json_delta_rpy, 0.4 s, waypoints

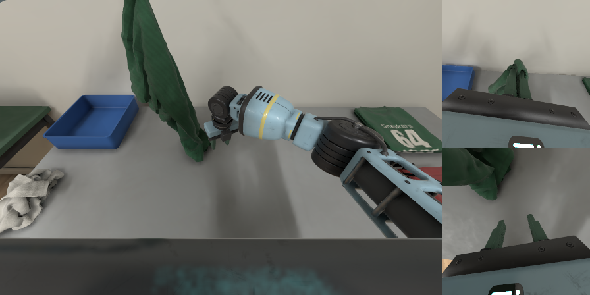R 553 5 143, 13 6 -99, 42 -91 1, 47. L 658 221 580, 84 -15 -52, -17 -98 0, 4. Base. Head 0 49. Camera 105 0 630, 66 0 -75, 0 -100 0

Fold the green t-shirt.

{"right": {"position": {"x": 10.0, "y": 17.7, "z": -16.9}, "rotation": {"roll": 0.5, "pitch": -1.0, "yaw": 3.7}}, "left": {"position": {"x": 5.5, "y": 15.7, "z": -9.8}, "rotation": {"roll": 0.0, "pitch": 0.5, "yaw": 0.0}, "grip": 0.05}, "base": {"forward": -0.1, "left": 0.1, "turn_left": 0.0}}
